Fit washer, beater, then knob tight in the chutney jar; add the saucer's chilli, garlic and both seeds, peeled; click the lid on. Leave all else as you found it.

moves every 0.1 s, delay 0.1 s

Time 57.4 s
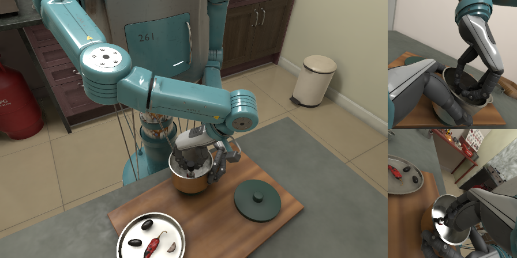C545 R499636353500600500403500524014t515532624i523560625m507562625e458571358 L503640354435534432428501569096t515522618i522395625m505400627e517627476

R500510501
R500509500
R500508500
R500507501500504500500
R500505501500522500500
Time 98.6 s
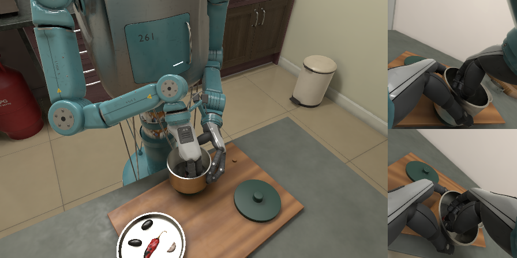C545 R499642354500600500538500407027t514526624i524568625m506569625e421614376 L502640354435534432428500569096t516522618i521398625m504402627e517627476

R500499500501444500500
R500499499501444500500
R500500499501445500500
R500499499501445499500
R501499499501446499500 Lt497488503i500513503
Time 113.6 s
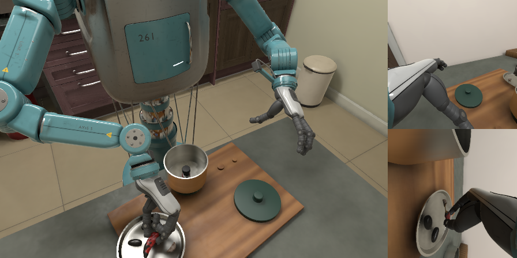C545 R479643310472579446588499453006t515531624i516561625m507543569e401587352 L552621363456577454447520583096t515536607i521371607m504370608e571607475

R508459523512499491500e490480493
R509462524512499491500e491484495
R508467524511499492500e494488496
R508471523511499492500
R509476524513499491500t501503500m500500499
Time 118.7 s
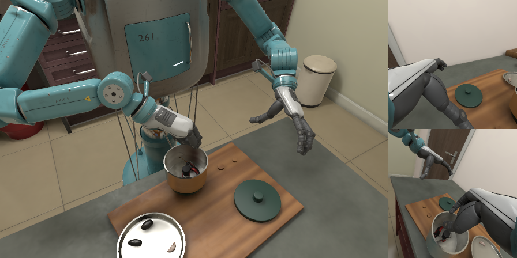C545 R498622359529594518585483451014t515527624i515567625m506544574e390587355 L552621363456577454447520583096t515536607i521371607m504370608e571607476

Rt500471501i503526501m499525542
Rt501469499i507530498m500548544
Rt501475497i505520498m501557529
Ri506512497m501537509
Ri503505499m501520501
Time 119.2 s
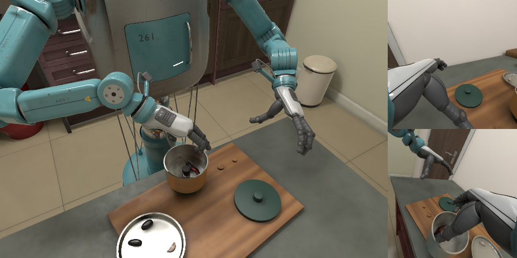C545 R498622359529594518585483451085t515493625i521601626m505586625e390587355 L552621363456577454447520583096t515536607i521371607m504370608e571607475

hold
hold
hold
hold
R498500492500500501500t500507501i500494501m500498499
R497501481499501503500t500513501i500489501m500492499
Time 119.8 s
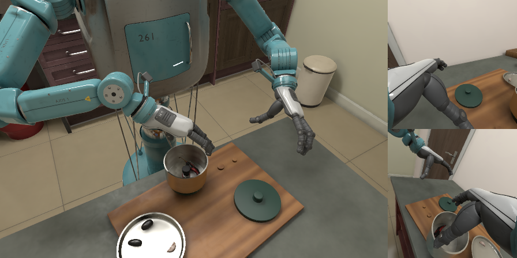C545 R498622359529594518585483451096t515488623i524606624m506606626e390587355 L552621363456577454447520583096t515536607i521371607m504370608e571607475

R494502468497503505500t500516501i500486501m500488500
R492503459496503507500t499513500i500488500m500487500
R491504453496504508500t499513500i500488500m500487500
R491506450496504508500t500514500i500489500m500488500e506486492
R491509450496504508500t500514500i500488500m500488500
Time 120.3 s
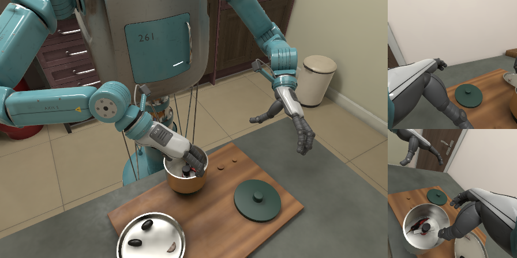C545 R494623341520597512584489447067t515507624i524588625m506590625e391581352 L552621363456577454447520583096t515536607i521371607m504370608e571607475

R491513452495504508500t500512500i500488500m500488500
R492517455495504508500t500509500i500488500m500488500
R493520458496503507500t500509500i500488500m500488500
R493523461496503506500t500508500i500494500m500488500
R493523465496503506500t500503500i500494500m500495500
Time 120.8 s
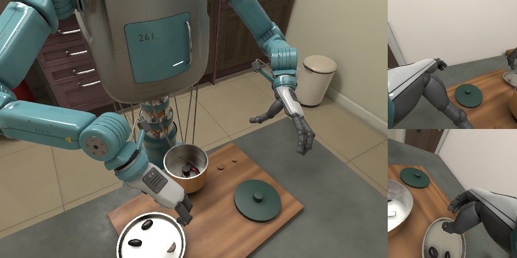C545 R489631315506600504582497442031t515524624i524569626m506572625e397579349 L552621363456577454447520583096t515536607i521371607m504370608e571607476

R495521477t500503500m500495500
R498516489499501502500t500502499i500497499m500499499
R500510497t501504499i500497499m500498499
R500503499t501500500i500499500m501500500
Rt500503500i500498500m500499500
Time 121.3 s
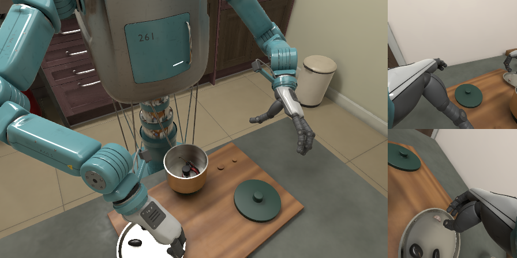C545 R487641304500600500580500440018t515530624i524562625m506564624e402581349 L552621363456577454447520583096t515536607i521371607m504370608e571607476

Ri500499500
R500501501t499500500i500501500m500499500
R502506503m500500501
R504512505
R504519505
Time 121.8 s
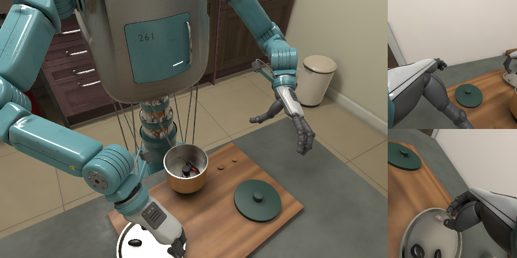C545 R487642305500600500580500440017t515531624i524563625m506563625e402582349 L552621363456577454447520583096t515536607i521371607m504370608e571607476

R504522505
R502518503
R501513501t500502500i500498500m500497499
R501507500t500504500i500496500m500494499
R500504500i500496500m500495500
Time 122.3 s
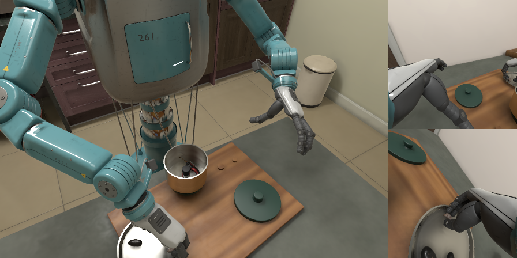C545 R488651307500600500580500440016t515531624i524562625m506562625e405586351 L552621363456577454447520583096t515536607i521371607m504370608e571607476

Rt500504500i500495500m500496500
Rt500504500i500495500m500496500
Rt500504500i500495500m500495500
Rt500505500i500495500
Rt501500500m500501500
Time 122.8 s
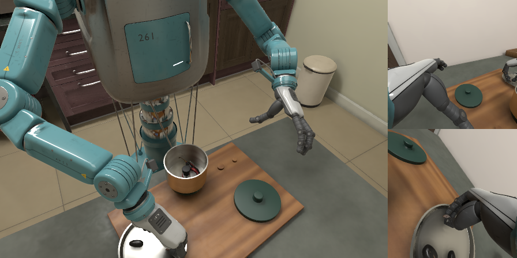C545 R488651307500600500580500440006t515534625i524555626m506555625e405586351 L552621363456577454447520583096t515536607i521371607m504370608e571607476

R499502500t501505498i499499499m500499499
R499500500
R499494500t501507498i499498499m500497499e497495497
R500487501t500505499e495492497
R502476509501500499500e492490497
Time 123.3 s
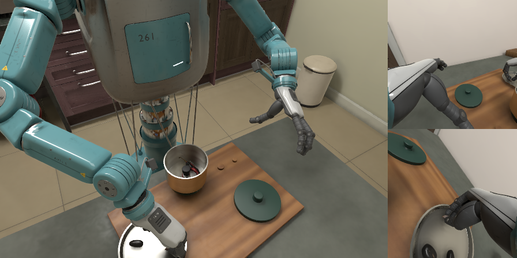C545 R488650307500600500580500440000t516539623i523554625m507554625e405585350 L552621363456577454447520583096t515536607i521371607m504370608e571607475

R503468519503500498500t500501500
R504464527504500497500t500498501m500499501
R506464532505500496500t500501501i501498500m500498501
R507468536506500495500
R506473539507500495500t500503500
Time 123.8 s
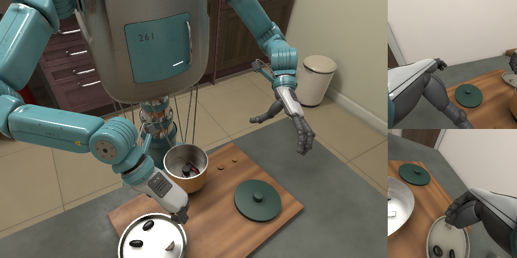C545 R491632320505600506580499440000t515539624i524552625m506551625e399581349 L552621363456577454448520583096t515536607i521371607m504370608e571607476

R507479543508500495500t500501500i499500500
R508484545508500495500t500503499i499499500m500497499
R508489547508500495500t500503499e497503502
R508494548508500494500e498506503
R508500543508500495500t500503499i500498499
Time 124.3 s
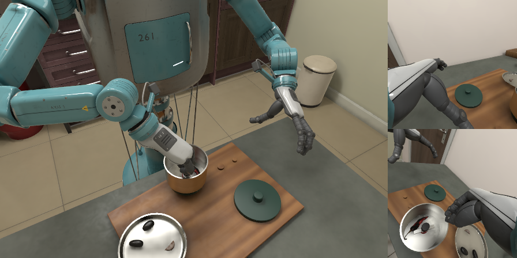C545 R495623344515597520580500439000t515541624i524551625m507550625e395581350 L552621363456577454448520583096t515536607i521371607m504370608e571607476

R507505535506499496500
R506515524504499497500
R505525515
R503530508
R503529504
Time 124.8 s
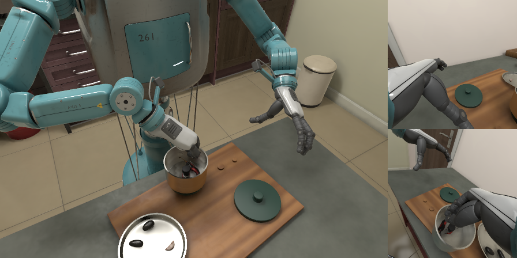C545 R499630359520594527580500440000t515541624i524550625m507550625e396588353 L552621363456577454447520583096t515536607i521371607m504370608e571607475

R502524503
R502517502
R501509501
hold
hold
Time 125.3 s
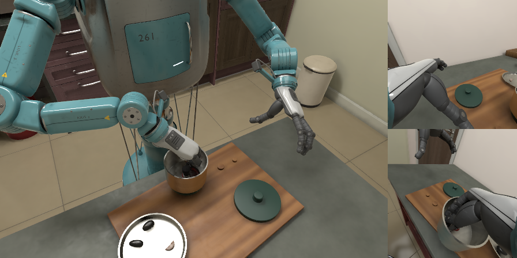C545 R500640360520594527580500440000t515541624i524551625m507550625e397593357 L552621363456577454447520583096t515536607i521371607m504370608e571607475

hold
R499492499
R498482497
R497472496
R496466494e497481489
R495468486499501501500t500500499i500502501m500502500
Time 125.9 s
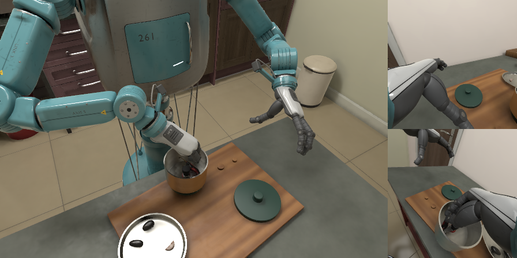C545 R499633359520594527580500440000t515541624i524551625m507550625e396590355 L552621363456577454447520583096t515536607i521371607m504370608e571607475

R494476478498501502500t500494500i501508501m500509500
R492488467496501504500t500490500i500511500m501513500
R491498458494501505500t500490501i500512500m500511500
R491504453493501506500i499507500
R491507451492502506500i500503500
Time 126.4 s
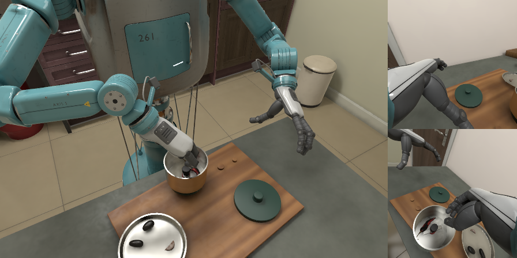C545 R495623345516596521579500439013t515533624i524561625m507561625e395581350 L552621363456577454447520583096t515536607i521371607m504370608e571607475

R491510453492502506500
R491513455493501505500
R491518457493501505500
R492521460493502505500
R493522463494502504500e510501498
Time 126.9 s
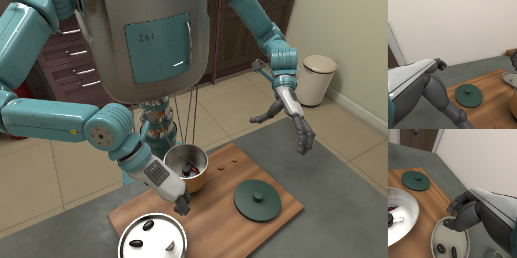C545 R489629319506600508577501437019t515530625i524563625m507563625e397579349 L552621363456577454447520583096t515536607i521371607m504370608e571607475

R493522467495501504500
R495520478496501503500
R498517490
R500509497499500500500
hold
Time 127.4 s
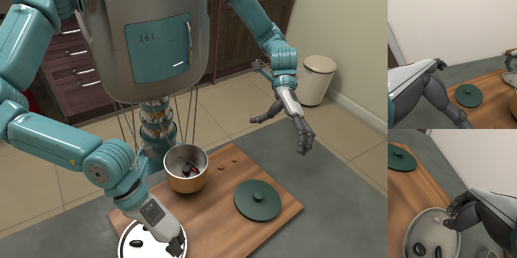C545 R486640305500600501576501435019t515530625i524563625m507563625e402581349 L552621363456577454447520583096t515536607i521371607m504370608e571607475

R499500500
hold
R500501501
R502506503
R504513505
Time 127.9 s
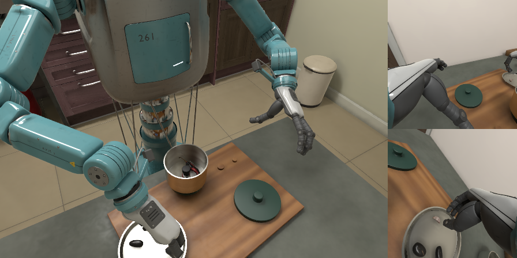C545 R486641305500600500576500435019t515530625i524563625m507563625e402581349 L552621363456577454447520583096t515536607i521371607m504370608e571607475

R504519506
R504522505
R502519503
R501513501t500504500i500497500m500497500
R500507500t500506500i500495500m500495500
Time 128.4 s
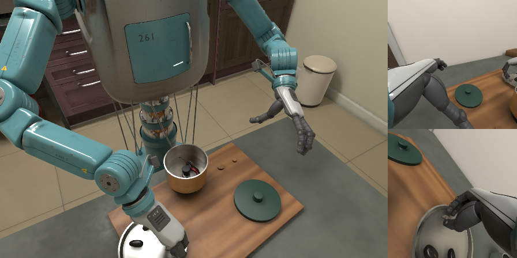C545 R488650307500600500576500435019t515530625i524563625m507563625e404586351 L552621363456577454447520583096t515536607i521371607m504370608e571607475

Rt500506500
Rt500506500i500495500m500495500
R500503500t500505500i500495500m500495500
Rt500505500i500495500m500495500
Rt500501500i500494500m499500500
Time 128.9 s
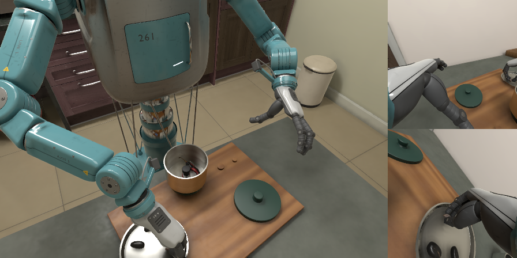C545 R488651307500600500576500435006t516536625i524557626m507557626e405587351 L552621363456577454448520583096t515536607i521371607m504370608e571607475

Rt500506498i499499499m499498499
R499503501
R499501501t500506498
R499500500
R500498500t500504499
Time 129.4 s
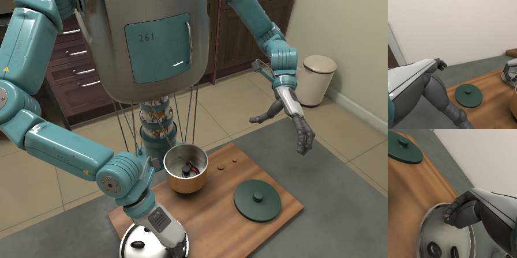C545 R488651307500600500576500435004t515537625i524556625m506556626e404587351 L552621363456577454447520583096t515536607i521371607m504370608e571608475

R500494500
R500490500i500498500
R500489500
R500489500i500499500
hold
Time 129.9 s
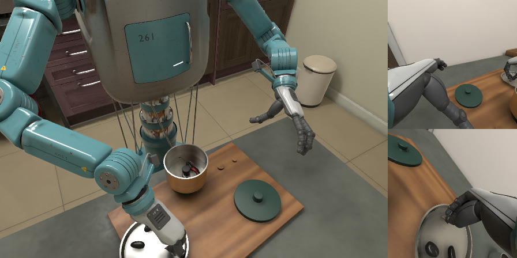C545 R488648307500600500576500435000t515541624i524555625m506554625e404585350 L552621363456577454447520583096t515536607i521371607m504370608e571607475

hold
R500500500
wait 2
Rt500498500i500502500m500502500
Rt500493500i500506500m500506500
Rt500490500i500508500m500508500
Ri500507500m500507500
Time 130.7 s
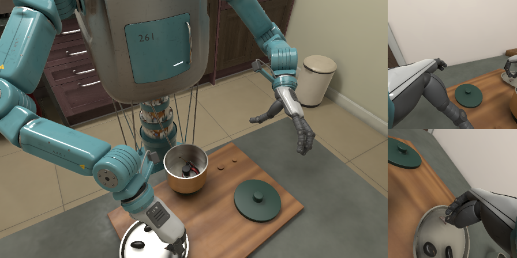C545 R488646307500600500576500435002t515539624i524556625m506556625e403585350 L552621363456577454447520583096t515536607i521371607m504370608e571607475

hold
R500501500500501500500
R500506500500506500500
R500511500500510500500
R500512500500509500500
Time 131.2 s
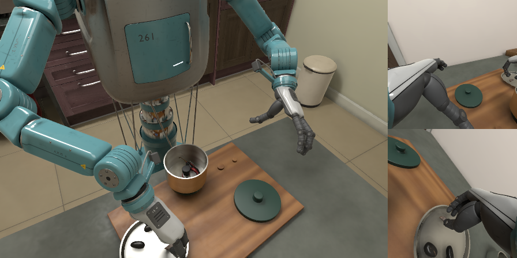C545 R488647307500600500574500432017t515531624i524563625m506563625e404585350 L552621363456577454447520583096t515536607i521371607m504370608e571607475

R500510500500505500500
R500505500
R500502500500501500500
hold
Rt500501500i500499500m500498500
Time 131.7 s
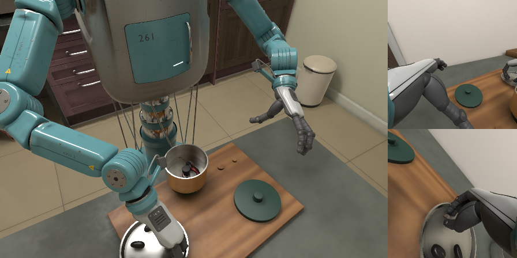C545 R488651307500600500567500426017t515531624i524563625m506563625e405588352 L552621363456577454447520583096t515536607i521371607m504370608e571607475

Rt500503500i500497500m500496500
hold
Rt500503500i500496500m500496500
Rt500503500i500496500m500496500
Ri500496500m500496500
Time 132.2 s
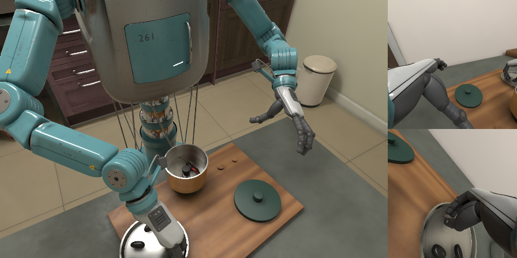C545 R488651307500600500567500426010t515534624i524559625m506559625e405588352 L552621363456577454447520583096t515536607i521371607m504370608e571607475

Rt500503500i500496500m500496500
Ri500496500m500496500
Rt500498500i500496500m500501500
Rt500501500i500500499m500499500
R500500500500501500500t500503499m500499499
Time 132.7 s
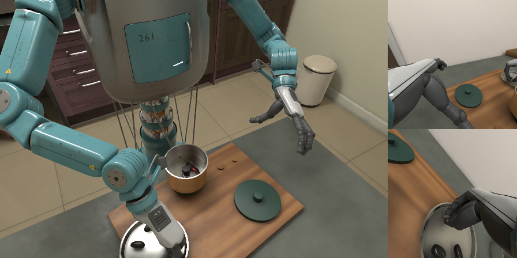C545 R488651307500600500567500426006t515534624i524554625m506556625e405588352 L552621363456577454447520583096t515536607i521371607m504370608e571607475

R498500500500506500500i500501500
R497500500500511500500e501501501
R497500500499514500500i500499500
R497500500499516500500t500501500
R496501500500516500500
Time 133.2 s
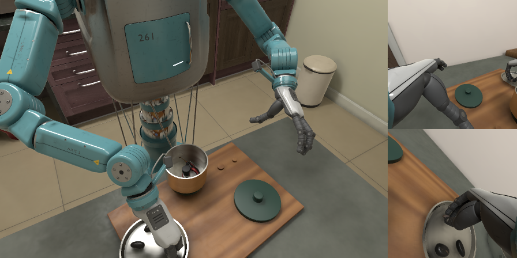C545 R487651307500600500553500415003t516537624i524555625m506555625e405589352 L552621363456577454448520583096t515536607i521371607m504370608e571607476

R496501500500516500500
R496500500500513500500
R497500500500510500500
R499499500
R500497500
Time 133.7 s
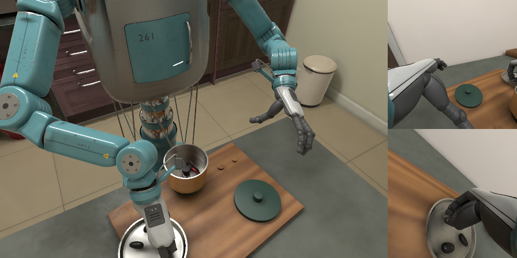C545 R485651307500600500531500405003t515537624i524555625m506555625e407592354 L552621363456577454447520583096t515536607i521371607m504370608e571607476

R500492499
R500488499
R500487500
R500488500t500503501i500497501m500496501
R500493500
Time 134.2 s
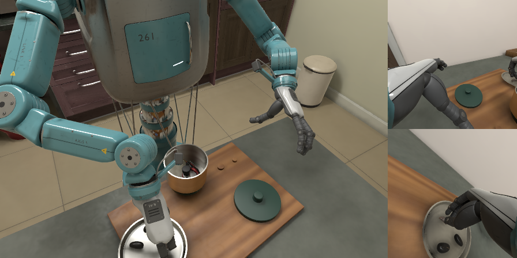C545 R485646307500600500531499405002t516537624i524555625m506554625e407591353 L552621363456577454447520583096t515536607i521371607m504370608e571607476

Rt500504500i500496500
Rt500502499m500499499
Rt500503499i499497499m500498499
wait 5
Rt500501500i501502501m500499499
Rt499490502i502515503m499494493
Rt500476503i501532503m498487475
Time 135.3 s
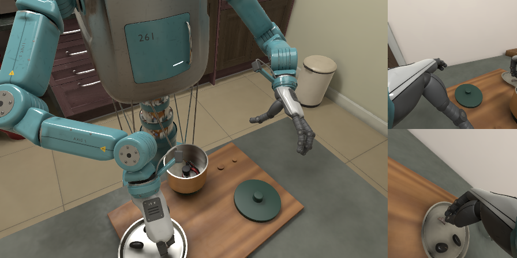C545 R485645307500600500532500405000t516540624i524551626m506550625e407590353 L552621363456577454447520583096t515536607i521371607m504370608e571607476

Rt499462501i495543500m499491460
Rt501462499i492538497m501499462
Rt501472497i493525495
Rt500482496i494512496
Ri497505498m500502497
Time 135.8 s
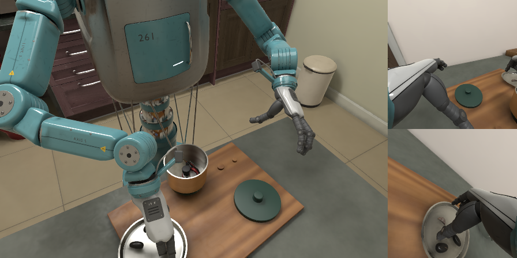C545 R485645307500600500532500405058t516497626i518600626m506541579e407590353 L552621363456577454447520583096t515536607i521371607m504370608e571607476

Rm500502497
Rm500502497
Rt500509501i500495501
Rt500515501i500490501
Rt500515498i499485500
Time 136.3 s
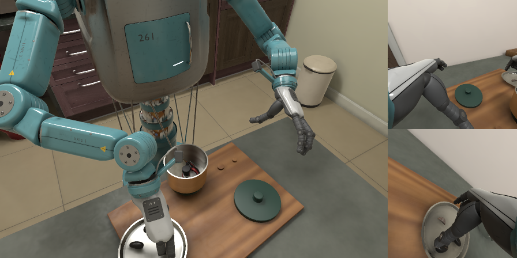C545 R485645307500600500532500405069t515490623i515604624m506544575e407590353 L552621363456577454447520583096t515536607i521371607m504370608e571607476

Rt500512492i500486494
Rt501513484i500486486
Rt501510485i501488484
Rt501510490i501490489
Rt501511496i502490495
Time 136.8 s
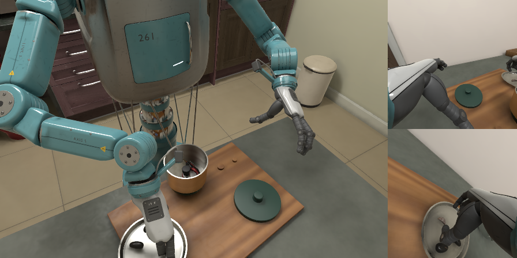C545 R485645307500600500532500405033t516514611i516580612m506544574e407590353 L552621363456577454447520583096t515536607i521371607m504370608e571607476

Rt501510499i501491499
Rt501509499i501495499
Ri500495500
Rt499497499i500497499m500500499
Rt499494500i500498500m501500500
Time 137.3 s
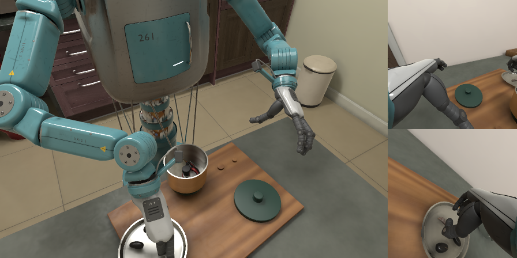C545 R485645307500600500532500405014t518527606i517568607m506544574e407590353 L552621363456577454447520583096t515536607i521371607m504370608e571607476

Rt500499500i500499500m500500501
Rt500503500m500500501
hold
Ri500497499m500500499
Rt501506498i502492497m500500497
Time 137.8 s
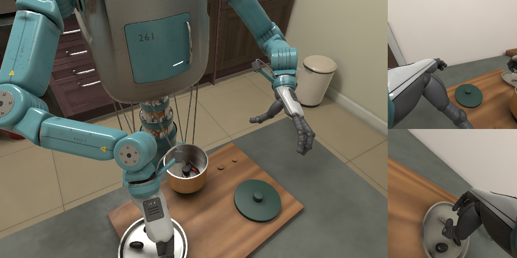C545 R485645307500600500532500405014t517526606i517566607m506544575e407590353 L552621363456577454447520583096t515536607i521371607m504370608e571607476

R500503500t500501500i500499500m500500499
R500507500i499502501m500500501
R499511500i499504502
R499512500
R499509500
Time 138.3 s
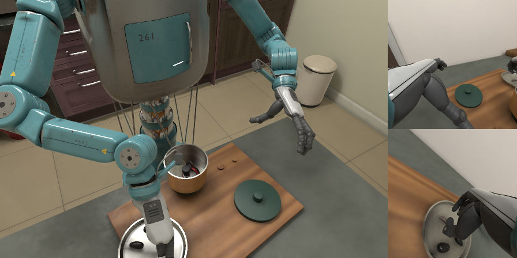C545 R485647307500600500532500405011t517528606i518565607m506543574e407591353 L552621363456577454447520583096t515536607i521371607m504370608e571607476

hold
hold
hold
R501504500500501500500
R501509500500502500500
R500511501
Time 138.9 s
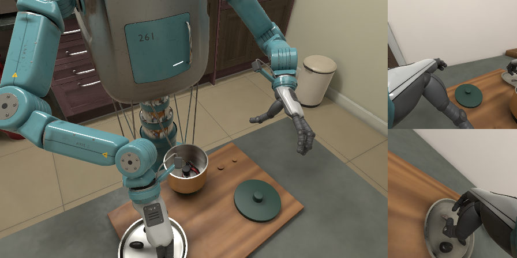C545 R484650307500600500531500405011t517528606i518565608m506543574e407592354 L552621363456577454447520583096t515536607i521371607m504370608e571607476

R500511501500502500500
R500510500
R500508500
R500504500
hold
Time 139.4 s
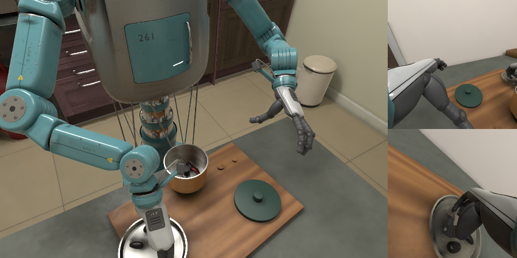C545 R485656307500600500529500404011t517528606i518565608m506543574e409595355 L552621363456577454447520583096t515536607i521371607m504370608e571607476

hold
Rt501504500i501495500
hold
Ri500495500
Rt500503500i500495500
Ri500495500
